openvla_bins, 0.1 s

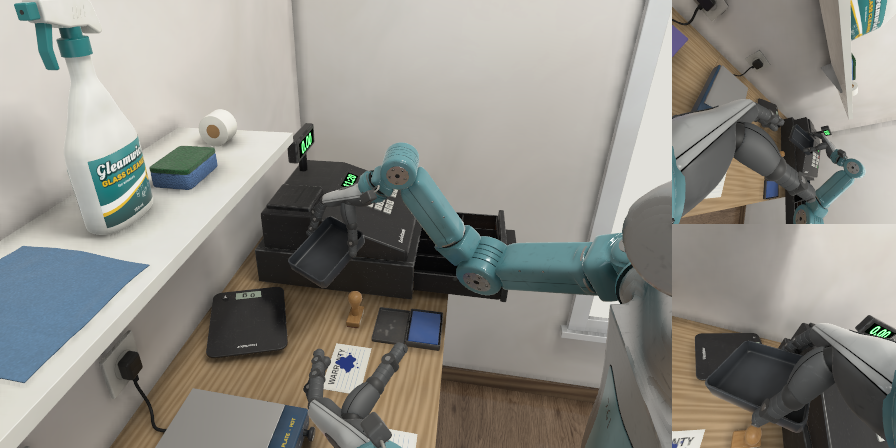R -12 31 1040, -21 91 36, -76 -39 52, 96, tips 16 -13 122, 21 98 127, 5 97 126. L 27 167 630, 30 -62 73, 81 -23 -53, 96, tips 15 12 123, 21 -106 124, 4 -106 125. Camera 747, -4 -87 -49

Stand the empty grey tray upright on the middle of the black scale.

119 132 128 119 134 138 214 128 128 128 128 128 128 128 128 128 128 128 128 128 128 128 255 128 128 128 128 128 128 128 128 128
